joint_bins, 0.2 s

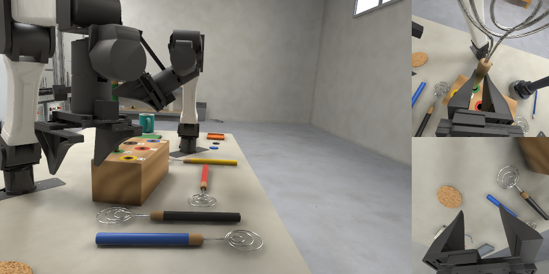R joints 2 19 77 84 93 -3, 375 -302 146, 1 -5 -100, -8 100 -5, 75. L joints 49 23 73 69 35 108, 216 -124 257, -51 -66 -56, -78 62 -3, 19. Camera 835 -511 298, -63 75 -20, 76 65 5

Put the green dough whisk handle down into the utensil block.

128 128 128 128 128 128 255 128 129 132 125 127 128 30
